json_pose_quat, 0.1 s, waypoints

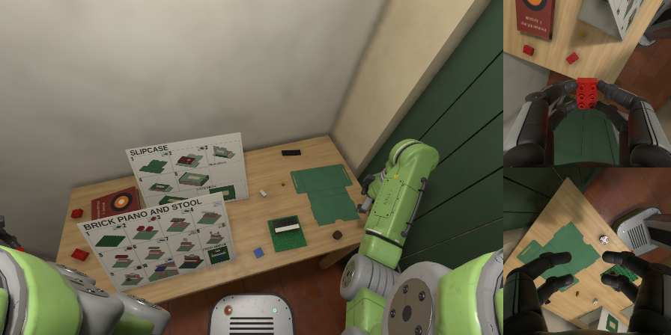R 421 -381 206, 2 1 -100, -88 47 -1, 40, tips 18 -28 131, 18 28 130, -18 28 130, -18 -28 131. L 232 625 281, 0 1 -100, -80 -59 -1, 25, tips 18 20 146, 18 -21 146, -18 -21 146, -18 20 146. Base. Head 0 55. Camera 102 1 869, 57 0 -82, 0 -100 0
{"right": {"position": [0.421, -0.381, 0.206], "rotation": [0.008, -0.516, 0.856, -0.001], "gripper": 0.040, "thumb": [0.018, -0.028, 0.131], "index": [0.018, 0.028, 0.130], "middle": [-0.018, 0.028, 0.130], "ring": [-0.018, -0.028, 0.131]}, "left": {"position": [0.232, 0.625, 0.281], "rotation": [0.006, -0.893, 0.450, 0.001], "gripper": 0.025, "thumb": [0.018, 0.020, 0.146], "index": [0.018, -0.021, 0.146], "middle": [-0.018, -0.021, 0.146], "ring": [-0.018, 0.020, 0.146]}, "base": [0.000, 0.000, 0.000], "head": [0.000, 0.961]}

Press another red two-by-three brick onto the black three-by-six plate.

{"right": {"position": [0.419, -0.392, 0.201], "rotation": [0.002, -0.504, 0.864, -0.001]}, "left": {"position": [0.321, 0.582, 0.306], "rotation": [0.002, -0.893, 0.451, -0.001], "gripper": 0.010, "thumb": [0.018, -0.005, 0.134], "index": [0.018, 0.015, 0.126], "middle": [-0.018, 0.016, 0.126], "ring": [-0.018, -0.016, 0.126]}, "head": [0.002, 0.960]}
